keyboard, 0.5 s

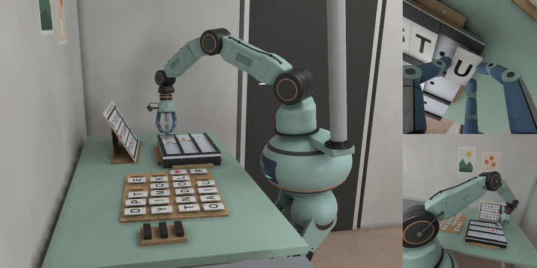R -162 472 1806, 2 99 -13, -12 13 98, 38, tips 0 -40 146, 17 11 147, -17 14 148. Base. Camera 541, 0 26 97, 100 0 0

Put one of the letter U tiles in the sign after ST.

> f7 j1 x15
